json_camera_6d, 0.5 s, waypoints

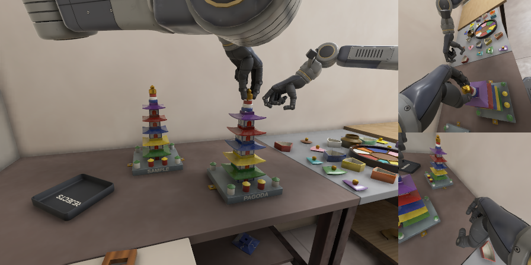R 289 -83 704, -22 98 2, -78 -19 59, 24, tips 16 20 106, 17 74 107, 6 44 74, -10 41 66, -22 39 59. L 137 -107 533, -1 96 29, -73 19 -65, 17, tips 15 -30 124, 24 -62 126, 6 -62 125, -10 -41 63, -21 -39 57. Camera 334, 1 -96 -29
{"right": {"position": [0.289, -0.083, 0.704], "rotation": [-0.580, -0.116, -0.807, -0.785, -0.188, 0.591], "gripper": 0.024, "thumb": [0.016, 0.020, 0.106], "index": [0.017, 0.074, 0.107], "middle": [0.006, 0.044, 0.074], "ring": [-0.010, 0.041, 0.066], "little": [-0.022, 0.039, 0.059]}, "left": {"position": [0.137, -0.107, 0.533], "rotation": [0.679, 0.218, -0.701, -0.734, 0.191, -0.651], "gripper": 0.017, "thumb": [0.015, -0.030, 0.124], "index": [0.024, -0.062, 0.126], "middle": [0.006, -0.062, 0.125], "ring": [-0.010, -0.041, 0.063], "little": [-0.021, -0.039, 0.057]}}

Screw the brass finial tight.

{"right": {"position": [0.289, -0.082, 0.704], "rotation": [-0.580, -0.115, -0.807, -0.785, -0.187, 0.591], "gripper": 0.024, "thumb": [0.016, 0.019, 0.107], "index": [0.016, 0.074, 0.107], "middle": [0.006, 0.044, 0.074], "ring": [-0.010, 0.040, 0.065], "little": [-0.021, 0.039, 0.059]}, "left": {"position": [0.137, -0.107, 0.533], "rotation": [-0.180, 0.285, -0.942, -0.984, -0.066, 0.168], "gripper": 0.002, "thumb": [0.016, -0.049, 0.118], "index": [0.022, -0.049, 0.122], "middle": [0.006, -0.053, 0.121], "ring": [-0.010, -0.042, 0.057], "little": [-0.021, -0.040, 0.053]}}
